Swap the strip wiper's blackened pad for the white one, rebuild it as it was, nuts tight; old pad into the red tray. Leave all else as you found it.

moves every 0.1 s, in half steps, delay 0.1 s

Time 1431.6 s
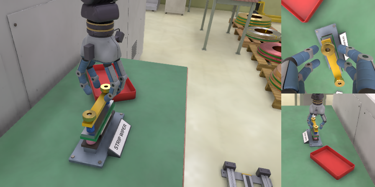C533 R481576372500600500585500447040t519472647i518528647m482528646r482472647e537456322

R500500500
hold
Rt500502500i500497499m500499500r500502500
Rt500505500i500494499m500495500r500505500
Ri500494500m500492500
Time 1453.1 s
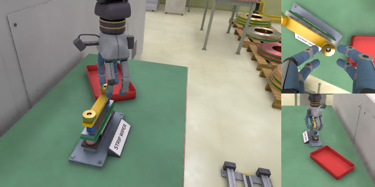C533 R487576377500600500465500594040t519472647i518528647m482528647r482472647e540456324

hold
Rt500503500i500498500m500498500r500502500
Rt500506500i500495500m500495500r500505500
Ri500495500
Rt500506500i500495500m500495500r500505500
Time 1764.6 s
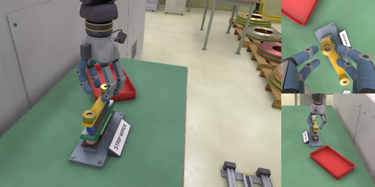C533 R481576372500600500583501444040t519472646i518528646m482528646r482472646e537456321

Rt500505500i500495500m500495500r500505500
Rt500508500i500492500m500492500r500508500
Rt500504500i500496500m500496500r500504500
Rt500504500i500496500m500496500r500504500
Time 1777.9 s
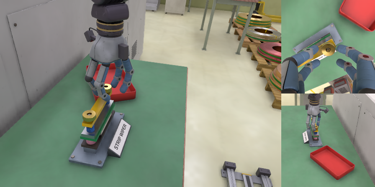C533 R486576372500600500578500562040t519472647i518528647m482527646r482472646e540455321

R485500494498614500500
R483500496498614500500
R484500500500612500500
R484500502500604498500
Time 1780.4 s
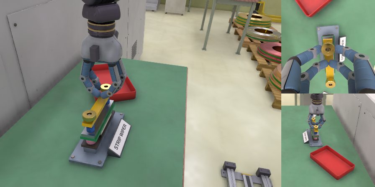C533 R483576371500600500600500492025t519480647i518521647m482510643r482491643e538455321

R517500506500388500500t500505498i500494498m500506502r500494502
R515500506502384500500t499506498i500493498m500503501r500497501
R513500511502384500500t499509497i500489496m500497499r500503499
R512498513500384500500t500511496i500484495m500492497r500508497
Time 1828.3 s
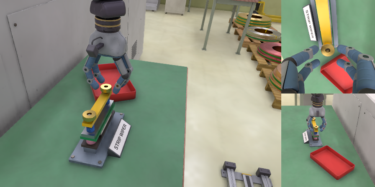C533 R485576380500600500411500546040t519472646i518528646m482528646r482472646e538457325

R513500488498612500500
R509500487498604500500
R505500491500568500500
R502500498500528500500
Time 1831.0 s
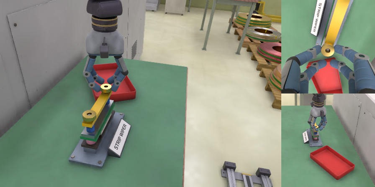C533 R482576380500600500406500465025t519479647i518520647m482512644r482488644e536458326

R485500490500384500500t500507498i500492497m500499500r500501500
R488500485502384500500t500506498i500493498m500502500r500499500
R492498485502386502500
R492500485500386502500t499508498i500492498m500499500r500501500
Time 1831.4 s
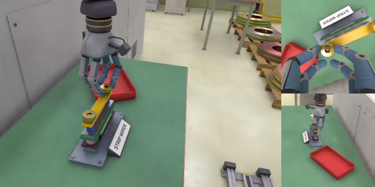C533 R479576378500600500460501408025t519479647i518520646m482512644r482489644e535458324

R498500482500384500500t499506498i500493498m500501500r500499500
R500500482500388500500t499507498i501492498m500499500
R504500485500406500500t499506498i501493498m500501500
R505500489500430500500i501492498m500499500
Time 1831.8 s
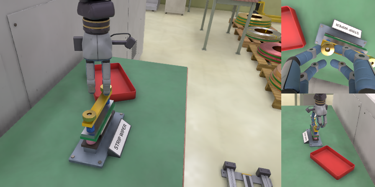C533 R479576375500600500528500404025t519479647i518520646m482512644r482488644e535457323

R503500494500460500500i501493498m500501500
R502500498t500506498i501493498
hold
Rt500507498i501491498m500499500r500502500
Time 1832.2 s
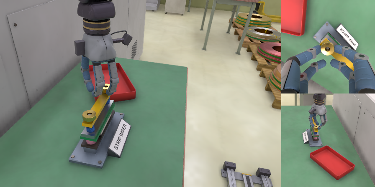C533 R480576373500600500558500419025t519479647i518520647m482513644r482488644e536457322

Rt500506498i500493498m500498500
R500500500500506500500t500502499i500498499m500499500r500501500
R500500502500514500500t500499500i500501500m500501500r500499500
R498500504500528500500m500502500r500497500
R497500506500544500500t500499500i500501500m500503500
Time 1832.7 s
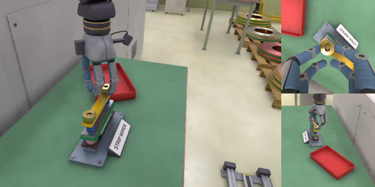C533 R479576373500600500552500415027t519478647i518521647m482512644r482488644e536457323

R495500511500574500500t500499500i500501500r500497500
R498500514500600500500t500497500i500503500m500504500r500496500
R500500518500612500500t500493500i500507500m500510501r500490501
R502500518500616500500t500495500i500506500m500511502r500489502
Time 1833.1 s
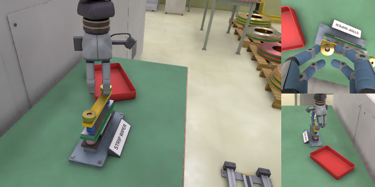C533 R479576376500600500499500400031t519475647i518523647m482516644r482485644e535458324

R506500515498616500500t500498500m500510502r500490502
R510500515498616500500
R514500513498616500500r500496501
R513502511500616500500m500502501
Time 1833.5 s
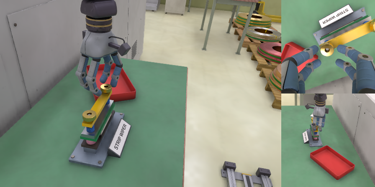C533 R480576379500600500427500432040t519472647i518528647m482526646r482474646e536458326

R515500506500616500500
R517500504500616500500
R518500500498616500500
R518500496498616500500
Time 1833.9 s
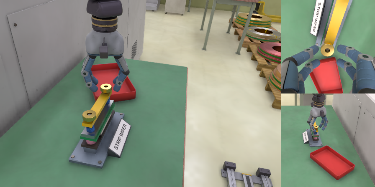C533 R483576380500600501400500506040t519472647i518528647m482528647r482472647e538457325

R517500494498616500500
R515500490498616498500
R511500489498616498500
R508500485500616500500
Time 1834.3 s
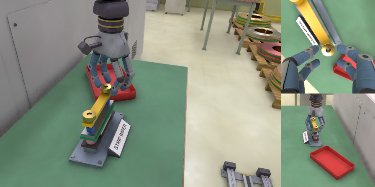C533 R487576379500600500436500577040t519472647i518528647m482528647r482472647e539456324

R506500483500616500500
R502500482500616500500
R498500482498616500500
R496500482498616500500
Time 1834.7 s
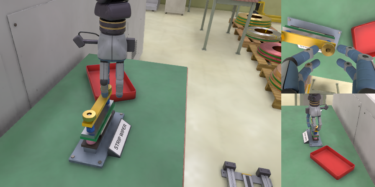C533 R488576375500600500512500599040t519472647i518528647m482528647r482472647e540455322

R492502485498616500500
R488500485500616498500
R487500489500616498500
R485500492498616500500
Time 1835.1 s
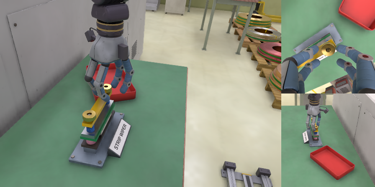C533 R486576372500600500574500568040t519472647i518528647m482528647r482472647e540455321

R483500496498616500500
R482500498500616500500
R482500502500616500500
R484500504500608500500
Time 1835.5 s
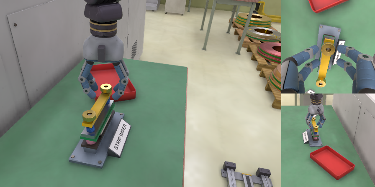C533 R483576371500600500600500493040t519472647i518528647m482528647r482472647e538455321

R490500503498570500500
hold
R500500500500506500500
hold
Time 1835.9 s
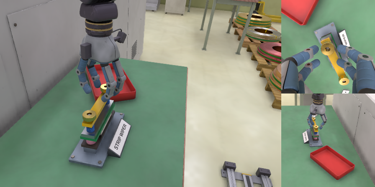C533 R481576372500600500583500445040t519472647i518528647m482528647r482472647e537456321

hold
Rt500502500i500498500m500498500r500502500
Rt500506500i500494500m500494500r500505500
hold
Rt500505500i500494500m500494500r500505500
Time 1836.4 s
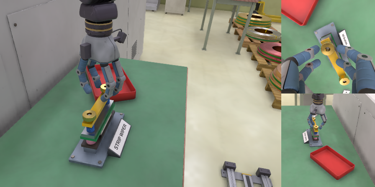C533 R481576372500600500583500444031t519477647i518524647m482524647r482476647e537456321

Rt500505500i500494500m500494500r500505500
Rr500505500
Rt500504499i500495499m500496499r500504499
Rt500508497i500489496m500491496r500508497
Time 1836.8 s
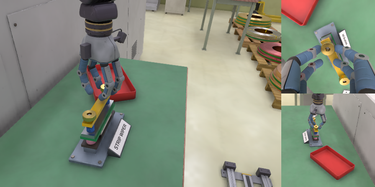C533 R481576372500600500583500444026t519479647i518521647m482518647r482481646e537456321

R500502500500498500500t500512495i500483493m500486494r500513495
R502502500500490500500
R504500500500478500500t500513496i500482494m500491497r500510497
R506500497500460500500t500513496i500482494
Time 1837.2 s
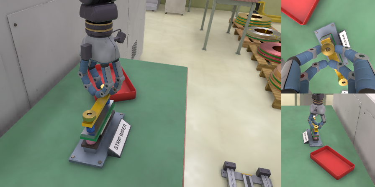C533 R481576372500600500587500451024t519480646i518520646m482506642r482492642e537456321

R510500497500438500500t500512496i500483494m500498500r500503499
R514500498500414500500t499510496i500485495m500500501r500501500
R516500500500394500500t499508497i500488496m500502501r500497501
R516500502502384500500t499507498i500490497m500504502r500495502
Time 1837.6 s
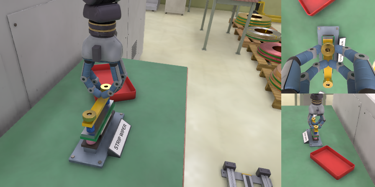C533 R484576372500600500600500504024t519480647i518520647m482507643r482492643e538455321

R516500502502380500500i500491498m500505502r500494502
R515498508500380502500t499505499i500492498m500505502r500495502
R514498513500382500500i500492498m500504501r500496501
R510500515500382500500t500503499i500492498
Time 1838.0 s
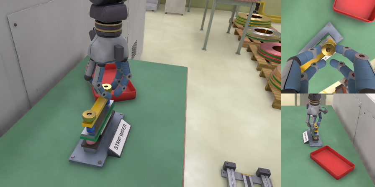C533 R487576373500600500565500576026t519480647i518521647m482512645r482487645e540455321

R508500515502380500500t500504498
R504500518500380502500m500501500
R500500518500382500500
R496500517502382500500
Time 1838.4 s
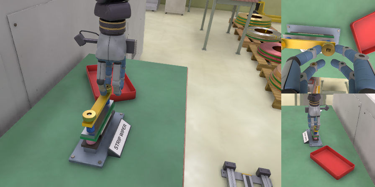C533 R488576376500600500488500599025t519480646i518521647m482514645r482485645e540455323

R494500515502382500500t499506499i501491497m500498500r500502500
R491500513500380500500i501490496m500498499r500502499
R489500513500380500500
R485500510500382502500t500506498i501491497
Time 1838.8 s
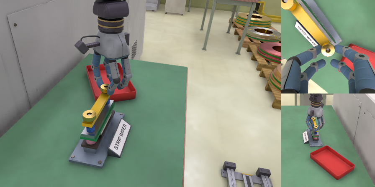C533 R486576379500600500418500558025t518480647i518521647m482512644r482487644e539457325

R483500506502382502500i501490497
R482500502502382500500t500505498i501493498m500502501r500498501
R482498500502380500500
R482498498502380500500t499506498i501493498m500501500r500499500
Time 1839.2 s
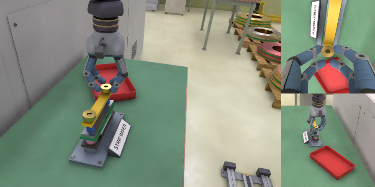C533 R482576380500600500402500479025t519479647i518520646m482513645r482486645e537458326

R483500492500382500500i501493498
R485500490500382500500t499507498i501491498m500499500r500501500
R488500487500382502500t500509497i501489497m500497499r500503499
R492500483502382502500t500507498i501491498m500499500r500501500
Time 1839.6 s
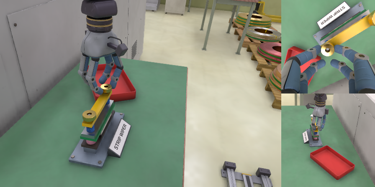C533 R480576378500600500449500414025t519479647i518520647m482512644r482487644e535458325

R492500483502382502500t499509497i501490497m500498499r500502499
R498500482502380500500t499507498i501492498m500501501r500499501
R500500482500384500500i501491497m500500501
R504500485500404500500t500506498i501493498m500502501r500498501
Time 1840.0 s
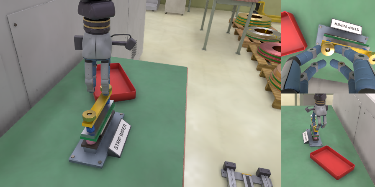C533 R479576375500600500519500402025t519479647i518520647m482511644r482487644e535458324

R505500489500430500500i501493498
R505500495500460500500i501493498
R502500498i501493498
hold
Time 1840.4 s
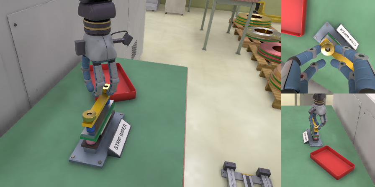C533 R480576373500600500558500419025t519479647i518520647m482513645r482486645e536457322

hold
R498500500500506500500t500503499i501496499
R498500500500514500500t500501500i500499500
R498500502500528500500t500499500i500501500r500499500
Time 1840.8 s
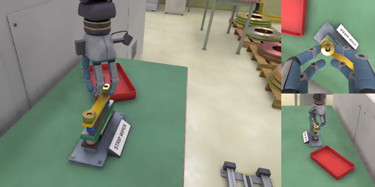C533 R480576373500600500556500417025t519479647i518520647m482513645r482486645e536457322

R497500506500546500500t500499500m500501500
R497500510500572500500i500501500m500502500r500498500
R498500514500596500500t500499500i500502500m500503500r500498500
R500500516498608500500t500495499i500505499m500506500r500494500
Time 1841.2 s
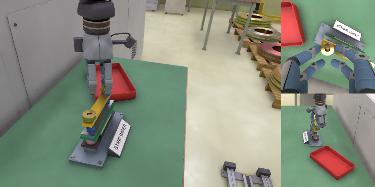C533 R479576375500600500511500401029t519477647i518522647m482514645r482484645e535457323

R502500518498612500500t500492499i500507500m500512501r500489501
R506500517498612500500t500494499m500511501
R508500515500612498500t500499500i500503500m500509501r500492501
R512502513500612498500
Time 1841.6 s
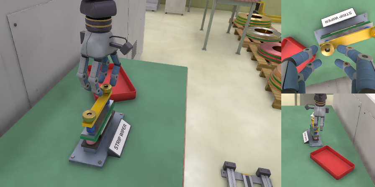C533 R480576379500600500437500422042t519470646i518528647m482525646r482474646e535458325

R513500511500612500500
R515500506498612500500
R517500504498612500500
R518502500500612500500
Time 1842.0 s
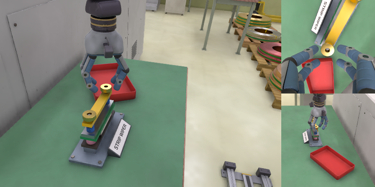C533 R483576380500600500401500489040t519472647i518528647m482527646r482473646e537458326

R518500498500612500500
R515500494498612500500
R515500492498612500500
R513500488500612500500
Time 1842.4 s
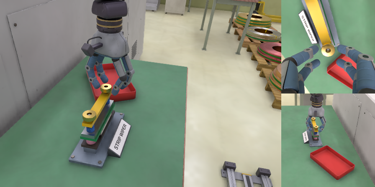C533 R486576379500600500416500555040t519472647i518528647m482527646r482472646e538457325

R509500489500606498500
R505500491498568498500
R502500496500528500500
hold
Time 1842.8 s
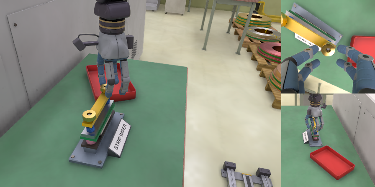C533 R487576377500600500461500592040t519472647i518528647m482527646r482472646e540456324

R500500500500500500500
hold
hold
Rt499502500i500498500m500499500r500501500
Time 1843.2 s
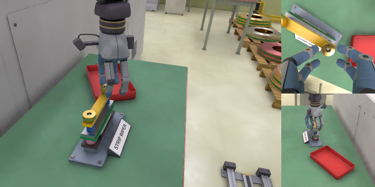C533 R487576377500600500462500593040t519472647i518528647m482527646r482473646e540456324

Rt499505500i500495500m500496500r500504500
Rm500492500r500508500
Rt500505500i500495500m500496500r500504500
Rt500505500i500495500m500496500r500504500
Rt500505500i500495500m500496500r500504500
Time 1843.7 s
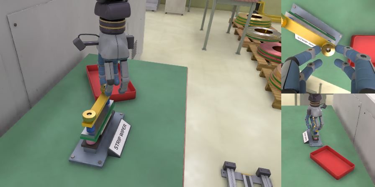C533 R487576377500600500462500592028t518478647i518523647m482522646r482478646e540456324

Rt500502499i500496498r500503499
Rt500506497i500490496m500491497r500509497
Rt500510496i500484494m500487495r500513495
Ri500484494m500488495r500513495
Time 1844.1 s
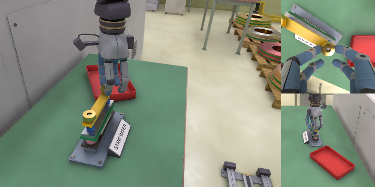C533 R487576378500600500462500592026t518479646i518521646m482516645r482484645e540456324

R500498500500498500500t500511497i500483495m500491497r500510497
R500498500500490500500t500511497r500505499
R498500502500478500500
R497500506500460500500t500511496i500482494
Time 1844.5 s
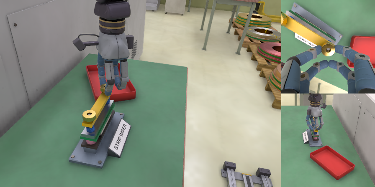C533 R487576378500600500455500590024t518481646i518521646m482507642r482493642e540456324

R495500509500440500500t500510496i500483494m500498499r500501499
R491500509500414502500t500509497i500485495m500499500r500500501
R487500510500396502500i500486495m500501500r500499500
R485498508502386500500i500487496m500501501r500499501
